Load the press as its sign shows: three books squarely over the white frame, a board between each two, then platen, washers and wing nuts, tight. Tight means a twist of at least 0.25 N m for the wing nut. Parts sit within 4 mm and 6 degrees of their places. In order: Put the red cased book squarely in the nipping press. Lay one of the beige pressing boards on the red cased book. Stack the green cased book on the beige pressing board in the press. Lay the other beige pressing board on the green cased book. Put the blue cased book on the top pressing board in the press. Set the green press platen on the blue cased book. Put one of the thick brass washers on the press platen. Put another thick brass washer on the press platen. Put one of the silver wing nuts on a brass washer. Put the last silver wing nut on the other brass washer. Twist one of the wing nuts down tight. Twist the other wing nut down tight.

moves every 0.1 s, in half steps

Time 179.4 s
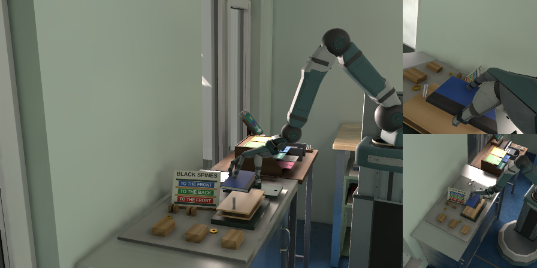C513 R540629625467590473410478537079t515501626i520583629m504607626e618508632

R491530471
R497522488497500504500
hold
hold
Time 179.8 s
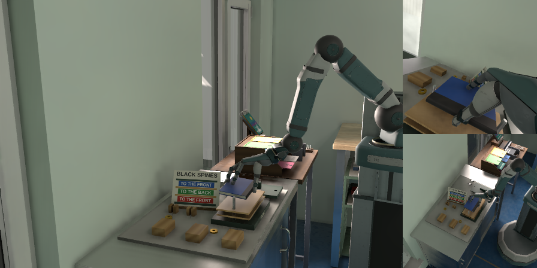C513 R538633621463588470410475537079t515501626i520583629m504607626e613512630

R502498499500500500500
hold
hold
R503520501t501525501i500501500m501472500
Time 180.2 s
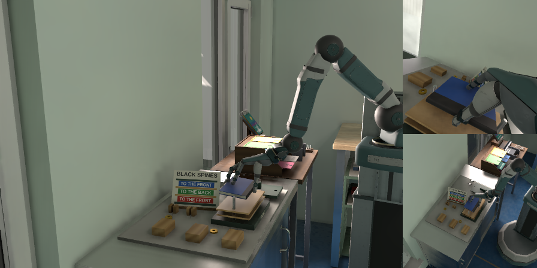C513 R538633621463588470410475537079t515501626i520583629m504607626e613512630

R504540503499502498500
R504548503
R501542502
R503534501
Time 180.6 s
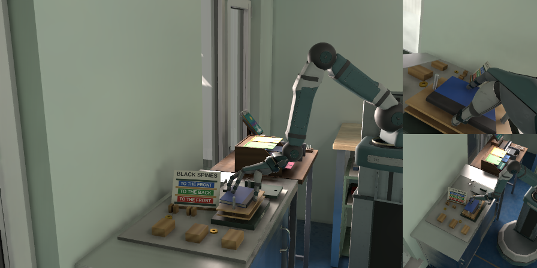C513 R539642621463588469411476537080t517501626i520584629m504606626e607519630

R503524501
R500522500500500500500
Rt498526501i500494500m500480500
R499520503
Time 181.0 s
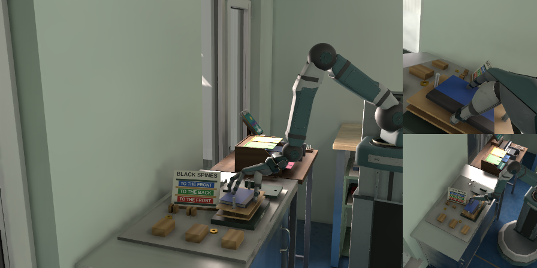C513 R539643620465588468410477537078t520502627i520583629m503607626e607519630

hold
hold
Rt496519498i500497499m500492499
hold
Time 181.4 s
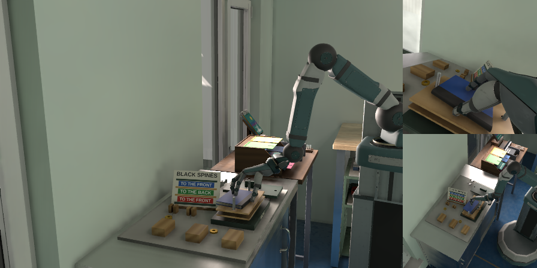C513 R540643620464588469410477537054t522516628i520577629m505592625e607520630

hold
R495504509t495520494i500492496m500482498
R495490509t494512495i500496497m500486499
R496474506t495494498i501507498m499494500
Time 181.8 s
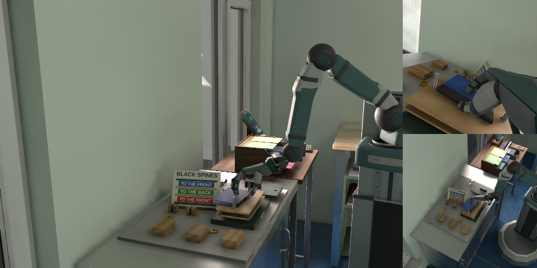C513 R539642621463588469411476537030t518530624i520571625m505579624e607519630

R500460500t497477500i501518500m499507501
R504446498t498476501i501517500m499510501
R502440499i500510500
R500448500
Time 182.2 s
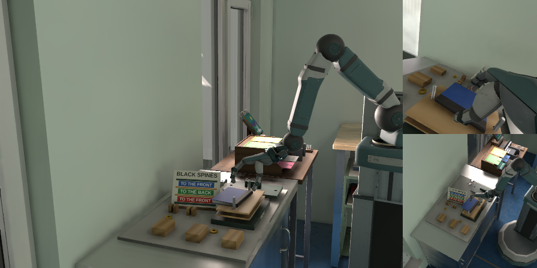C513 R539631621463588469411476537068t515506625i521589626m504589625e614512631

R500464500
R499480498
hold
hold
hold
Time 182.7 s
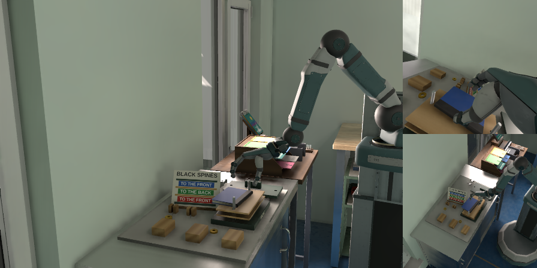C513 R539628621463588469410476537070t515505625i521590626m504589625e618508631

hold
B503500500
B512500502
B526500504
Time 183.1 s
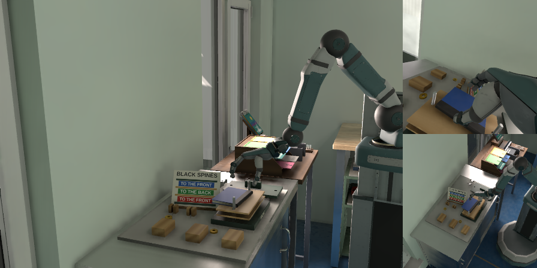C513 R538627619463588469410476537070t515505625i521590626m504589625e617508629

R498502496 B539500507
B550501510
B559501512
B565501511
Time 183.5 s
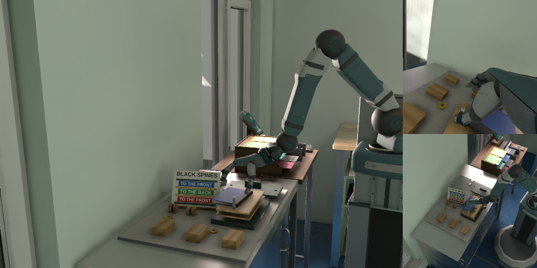C513 R528627596464588468409476535070t515505625i521590626m504589625e608508611

B567501510
B566501511
B561501509
B553500507
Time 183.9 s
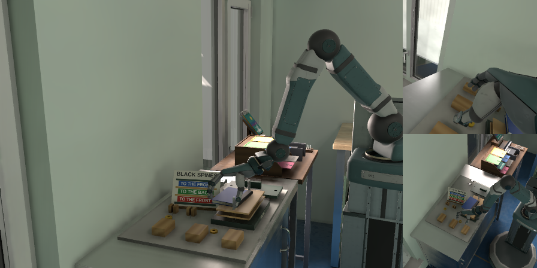C513 R517628568465588467408476532070t515505625i521590626m504589625e596508585

B544500506
B532500506
B519500505
hold
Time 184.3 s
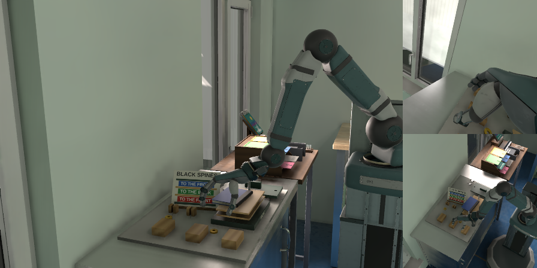C513 R512628555466588467408476531070t515505625i521590626m504589625e590508571

hold
hold
hold
hold
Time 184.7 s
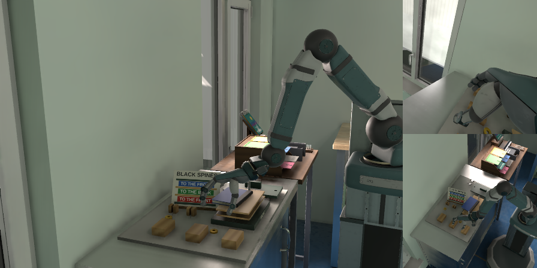C513 R512628556466588467408476531070t515505625i521590626m504589625e590508571

hold
hold
hold
hold
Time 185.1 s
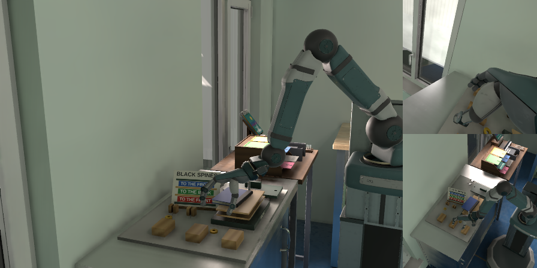C513 R512628556466588467408476531070t515505625i521590626m504589625e590508571

hold
R506498519504502499500t500493500i500506500m500506500
R509498539507504495500t500482498i500517498m500518500
R515498565510506492500t500479495i500521495m500522497
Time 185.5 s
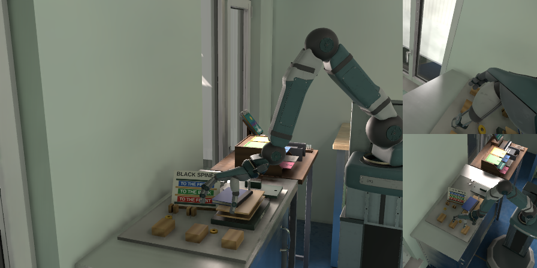C513 R514627561467589470408477532092t515493624i521600625m504600625e591507573

R518498583513508488500t500484495
R521496597514510488500
R524496604516510485500
R525496606516510485500
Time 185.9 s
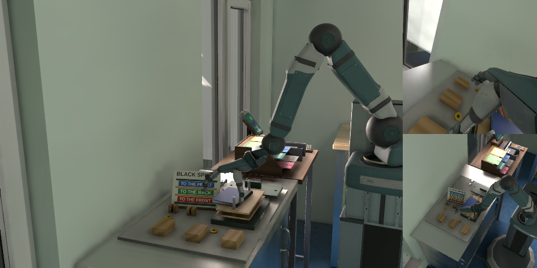C513 R518627581474595481408482536096t515482620i521611621m504612622e596504580

R524498609515510483500
R524498609513510484500
R524496609512510482500
R524496609510510483500
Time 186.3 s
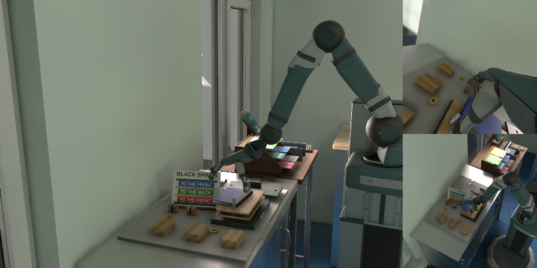C513 R524627603484598491409489541096t515482620i521612621m504612622e600502587

R522496610510510483500
R522498603509508484500
R520502593507506486500
R516514562504504490500
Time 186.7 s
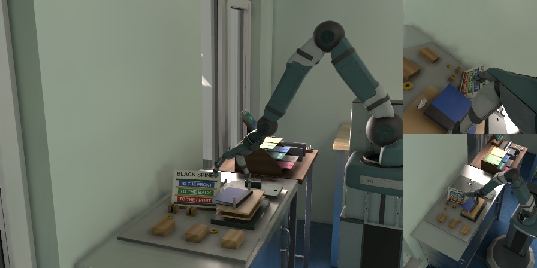C513 R528627622494600497411496546096t515482620i521612621m504612622e602501594

R509524533502502495500
R503520514
hold
hold
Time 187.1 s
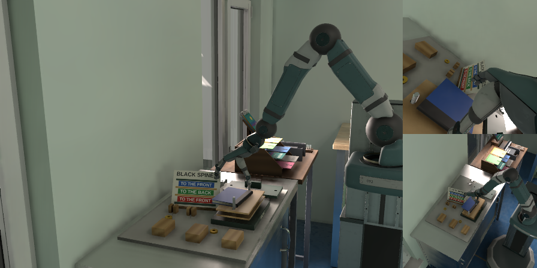C513 R529630625496600497411497546096t515482620i521612621m504612622e600503597

hold
hold
hold
R500514500
R500530500
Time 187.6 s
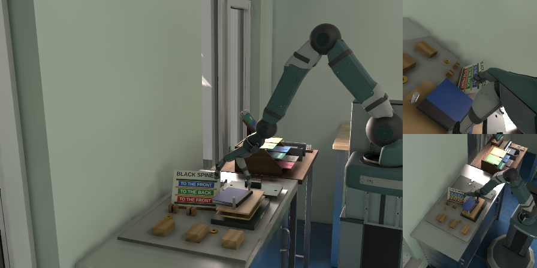C513 R529631625496600498411497546096t515482620i521612621m504612622e600504597

R500546500
R501552502
R501548502
R500538500
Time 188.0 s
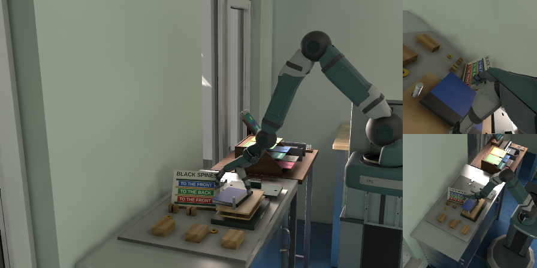C513 R529640625496600498411497546096t515482620i521612621m504612622e593510600

R500528500
R500520500
hold
hold
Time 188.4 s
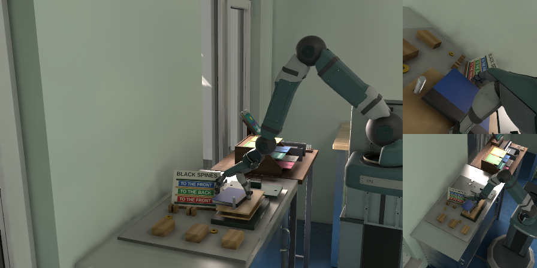C513 R529645625496600498411497546096t515482620i521612621m504612622e590513602

R502500499
hold
hold
hold
Rt500505503i500496503m500495503
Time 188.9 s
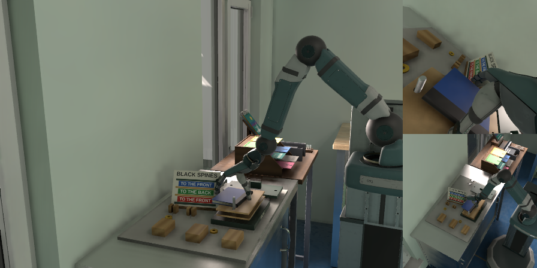C513 R529645625496600498411497546096t515482620i521612621m504612622e590513602

hold
Rt500505503i500494503m500495503
Rt500506502i500493503m500494501
Rt500506502i500493502m500494500
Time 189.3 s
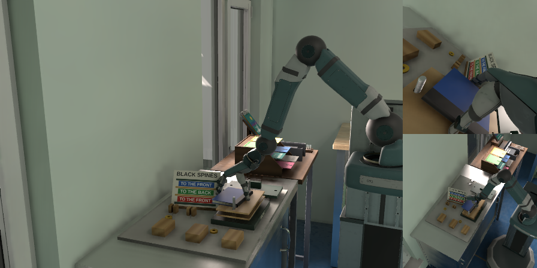C513 R529645625496600498411497546096t515487623i521606624m504605625e590513602

R500500500t500501500i500499500
Rt500503501i500498500m500499500
Rt500511503i500495502m500498501
Rt500519504i500490503m500495501
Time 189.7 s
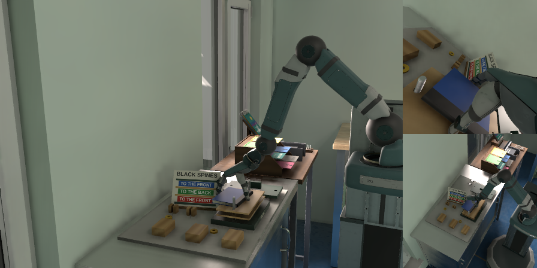C513 R529645625496600498411497546096t515488623i521605624m504605625e590513602

Rt500521504i500488503m500493501
R502502499502498499500t500519504
R508502499502496499500t500521504i499485504m500490501
R514502497504496499500
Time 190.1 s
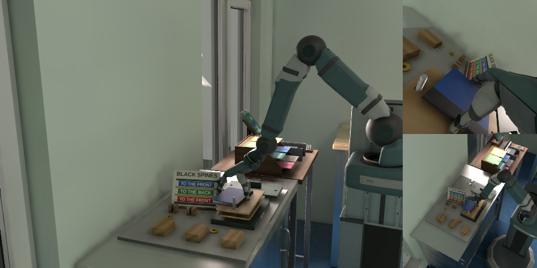C513 R530645625496600499411497545096t515489623i521605624m504604625e591512601

R517502495504494499500
R519504493506494498500
R520504492505494496500
R520504492505494496500
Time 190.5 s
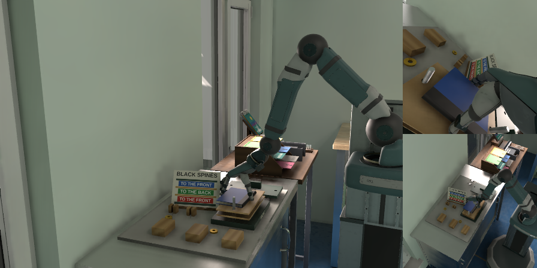C513 R533645624498600502409497541096t515489623i521605625m503604626e592511601

R521504494505492496500
R521504494505494496500
R521504494505494496500
R517504495
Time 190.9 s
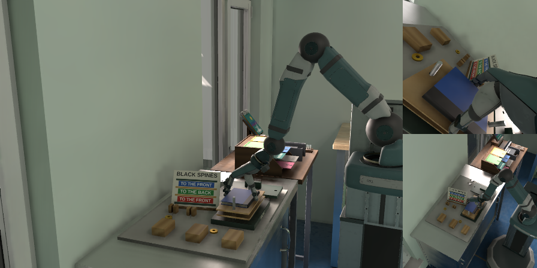C513 R536645623499600505407497537096t515489623i520605625m503604626e593510601

hold
R506504498501498497500
R504504499
hold
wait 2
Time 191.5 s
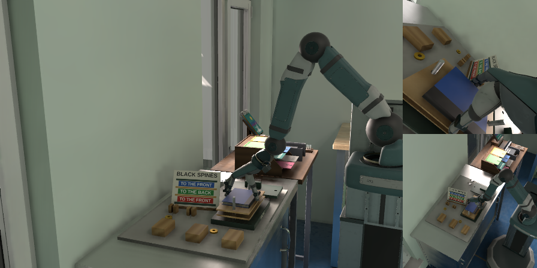C513 R537645623499600505407497536096t515488623i521605625m504604625e593510600

Rt498521504i501485504m501491500
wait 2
R506504500
hold
R506504498
hold
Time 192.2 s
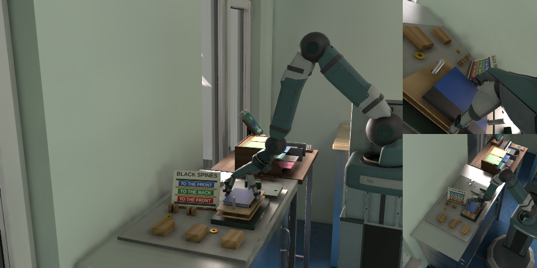C513 R537645622499600506407497536096t515488623i521605625m504604625e593510600

hold
hold
hold
R500500500500500500500
hold
hold
hold
R500500500500500500500
Rt500522504i500486503
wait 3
Rt500511503i500494502m500496501
Rt500501500i500501500m500501500
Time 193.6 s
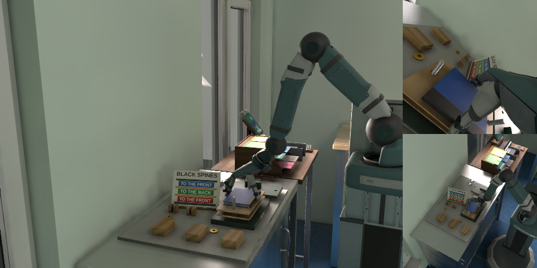C513 R537644622498600505407496536096t514487623i521603625m504603625e593510600

Rt500498499i500503499m500503500
Rt500496497i500504498m500504499
Rt500492496i500508496m500510496
Rt501494496i500509495m500508496
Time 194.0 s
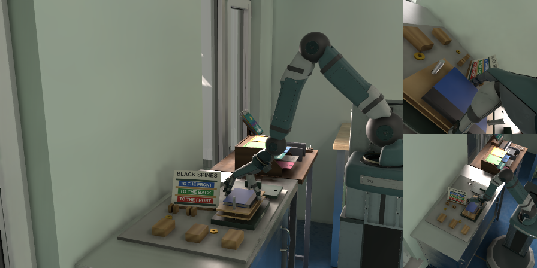C513 R537645622498600505407497536096t514481620i521606624m504610623e593510600

Rt501498499i500510494
Ri500507496
R502490499i500504497
R504474499499500498500
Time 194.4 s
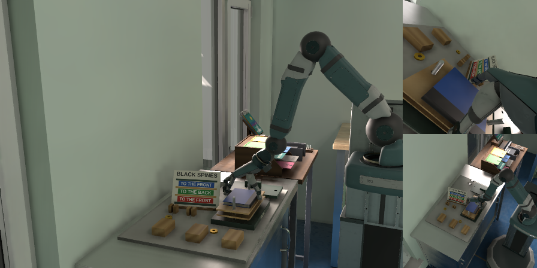C513 R537643622499600505407497536096t515481619i521611622m504613621e594509600

R504454499
R502434499
R500432500
R500444500
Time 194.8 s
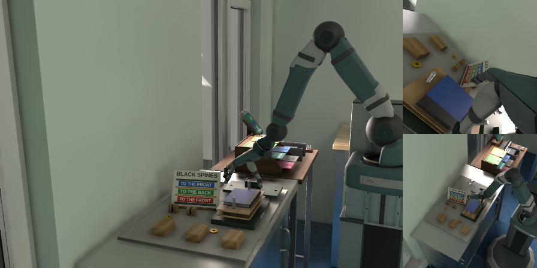C513 R538631622499600505407497536096t515481619i521610622m504613621e603502596

R500464500
hold
hold
hold
R500500500
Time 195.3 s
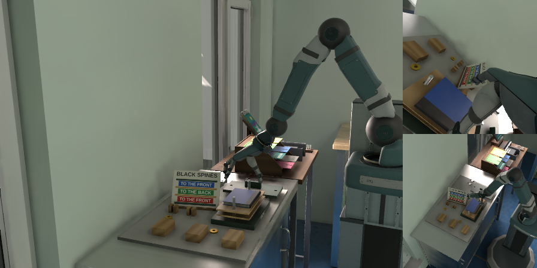C513 R538628622499600505407498536096t515481619i521610622m504613621e606499594

hold
hold
B503500495
B510500482
R500500500 B521499464
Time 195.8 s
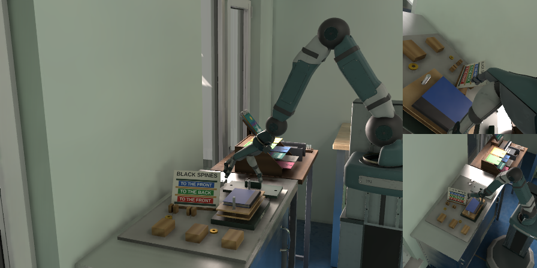C513 R538628624499600505408498539096t515481619i521610622m504613621e606499594

B531499448
R499500498 B537498439
B539498436
B536498440
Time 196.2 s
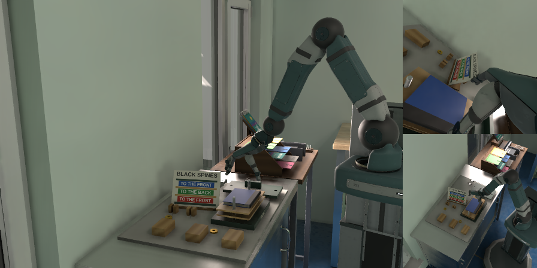C513 R538628630501600505416498555096t515481619i521610622m504613621e600499590

B529499452
B519499468
R501500502 B508500486
R501500502
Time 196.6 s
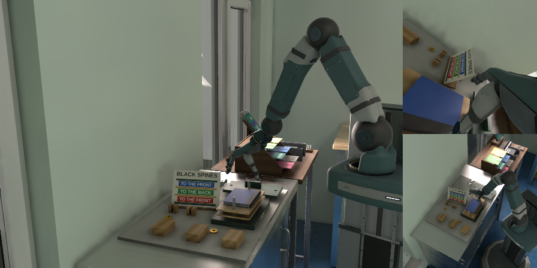C513 R538628633501600505421498561096t515481619i521610622m504613621e596499587

hold
hold
hold
hold
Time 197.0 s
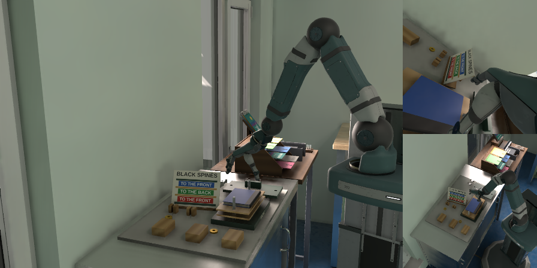C513 R538628633501600505421498561096t515481619i521610622m504613621e596499587

hold
hold
hold
hold
hold
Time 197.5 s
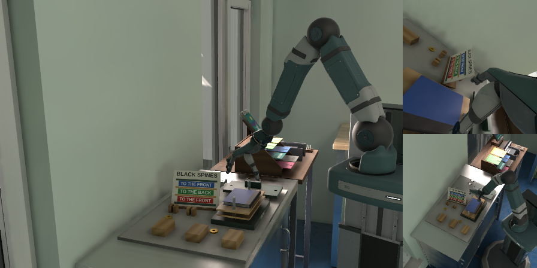C513 R538628633501600505421498561096t515481619i521610622m504613621e596499587

R506504518506496498500t500511505i500491503m500489504
R512508539512494496500t500512505
R521512562518490491500t500512504m500489503
R526516579523486487500t500510501i501499499m500492501
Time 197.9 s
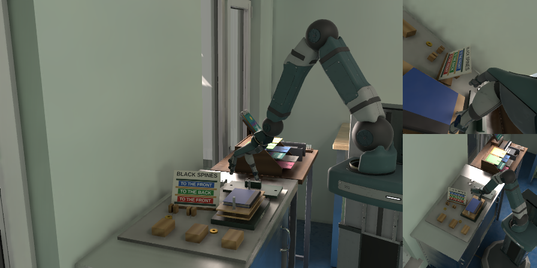C513 R540629640504599512418496557094t515491624i521598627m504603625e596501590

R532518589529482485500i501502499
R533520594530482484500t500502500m500496500
R534520595529482482500t499500500
R534520595528484481500i500504498
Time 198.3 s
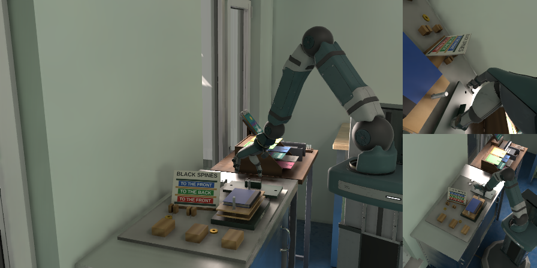C513 R547633659512594533411496545085t515497624i521595627m504597625e595506600

R533518588526484482500t500501500i500505498
R529520576522486483500t500506501m500498501
R518526549516490488500t500501500m500499500
R511530524t500499500i500504498
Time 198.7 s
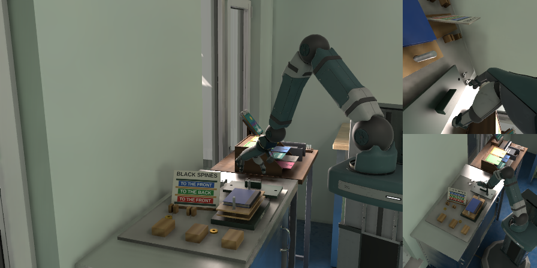C513 R552637675519586548407500536081t515500625i521596627m504596625e594512608

R505520509
R502508503i500503498
Ri500504498
Ri500504498
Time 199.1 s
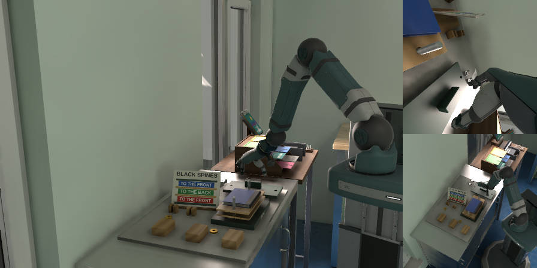C513 R553640676519585549407500536083t515497624i521595627m504596625e594515610

Rt500504500i500506498m500499500
Rt500512501i500501499m500496500
Rt501519501i500496501m500494500
Rt500496499i500504498m500501500
R500502500t500490499
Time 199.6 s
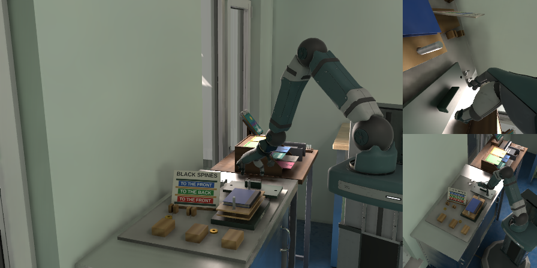C513 R553640676519585549407500536067t515510625i521592628m504592625e594515610

R500518500503500500500
R500536500m500502500
R500548500
R500548500t500501500i501506498
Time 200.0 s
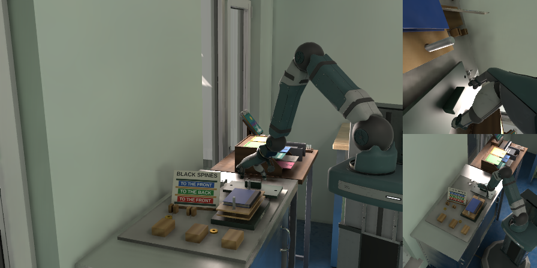C513 R553646677518585550407499536083t515497624i520595627m504596625e591519614

R500538500t500508501i500504499m500498500
R500526500t501515501i500499500m500495500
R500514500t501518501i500495501m500494500
Rt500494499i501503498m500502500
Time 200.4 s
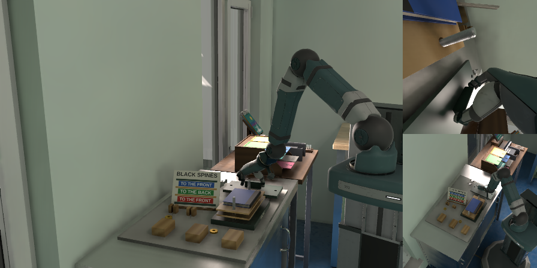C513 R553652676519585550407500536070t515507625i521592628m504592625e589524617

Rt500489499i501505498
Rt500486498i500504497
Rt500494499i500504497
Rt500499500
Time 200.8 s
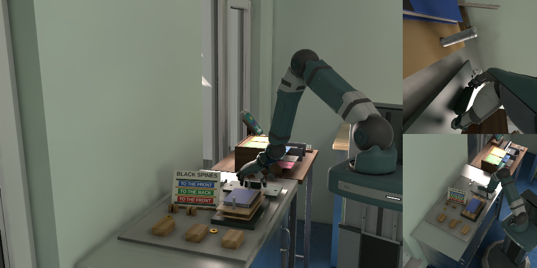C513 R553652677519585550407500536085t515495624i521595626m504596625e589524617

Ri500502499
hold
Rt500506500i500493500m500495500
Ri500494500
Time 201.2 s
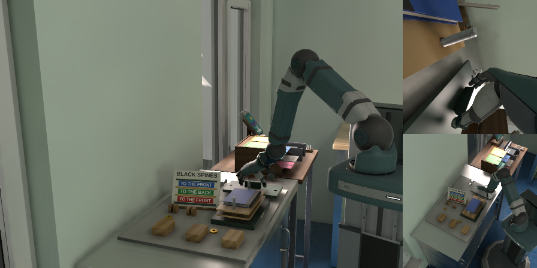C513 R553652677519585550407499536079t515499624i521593625m504594625e589524617

Rt500505500i500495500m500495500
Rt500505500i500494500m500495500
Rt500506500i500494500m500495500
Ri500494500m500495500
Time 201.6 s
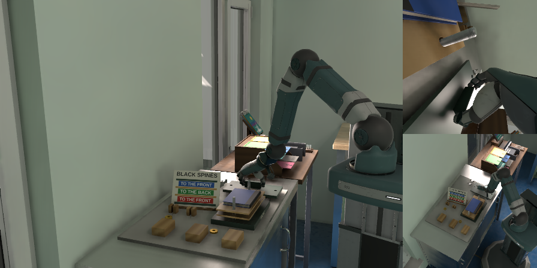C513 R553652677519585550407499536068t515505624i521588625m504589625e589524617

Rt500505500i500500501m500500501
Rt500507500i500495500m500498500
Rt501521498i500485499m500493499
Rt502534495i499475497m500487498
R500496500t503537493i499474497m500486498
R502484499t503538492i499473496m500485498
R500470500
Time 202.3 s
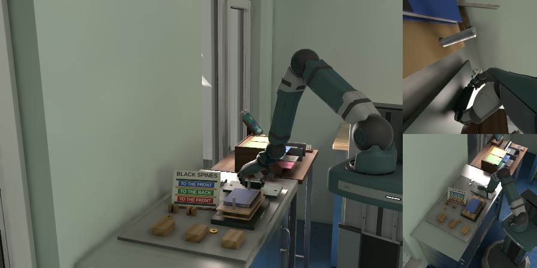C513 R553652676519585549407500536064t516508624i521587625m504587625e590523616

R500458500t501538492i499473496
R500458500
R500466497
hold
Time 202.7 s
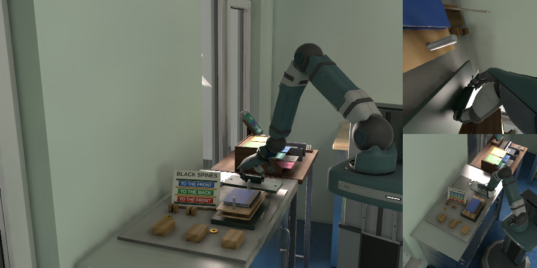C513 R553645677519585550407500536064t518508625i521586625m504586625e592518613

hold
hold
Rt498539492
hold
